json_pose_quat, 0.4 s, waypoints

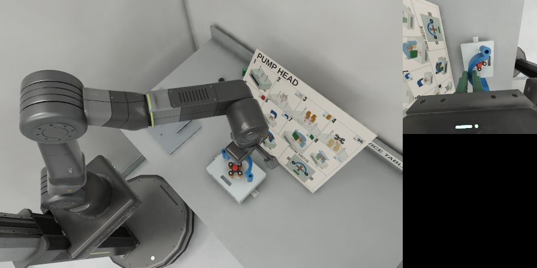R 523 -326 204, 0 0 -100, -100 2 0, 10. Camera 347 -483 941, 16 37 -91, 72 -68 -15
{"arm": {"position": [0.523, -0.326, 0.204], "rotation": [0.000, -0.700, 0.715, 0.000], "gripper": 0.010}}

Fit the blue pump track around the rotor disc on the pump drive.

{"arm": {"position": [0.527, -0.311, 0.182], "rotation": [0.000, -0.708, 0.706, 0.002], "gripper": 0.000}}
